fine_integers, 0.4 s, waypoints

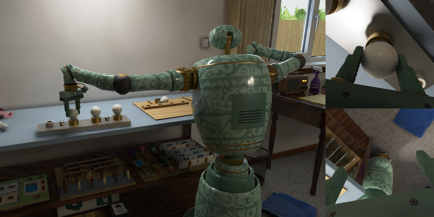R 459 -369 171, 0 1 -100, -33 -94 -1, 110. L 248 786 88, 0 1 -100, -62 78 1, 52. Base. Camera -1203 735 522, 92 -27 -28, -28 -96 1
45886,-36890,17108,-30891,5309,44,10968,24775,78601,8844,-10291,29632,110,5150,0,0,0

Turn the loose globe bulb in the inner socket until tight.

45928,-36915,17062,-30894,5311,53,11000,24852,78560,8772,4457,30975,4,4169,7,0,-3
